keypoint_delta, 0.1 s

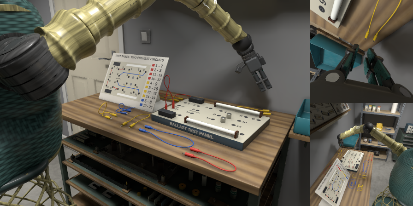R 510 290 1072, 50 85 -16, 30 1 95, 26. Base. Camera 441, -1 33 95, 100 2 0

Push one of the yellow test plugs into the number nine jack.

R521531507521488499519488499
